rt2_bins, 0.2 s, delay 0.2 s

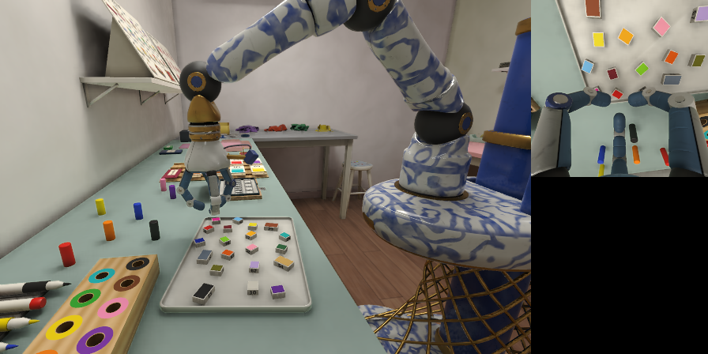R 597 96 58, -1 0 -100, 65 76 -1, 28, tips 0 -22 133, 19 11 133, -19 11 133. Base. Camera 503 592 277, -4 -96 -29, -100 4 0

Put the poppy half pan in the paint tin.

0 129 127 123 128 128 126 205 128 128 128 128 128 128 128 128 128 128 128 128
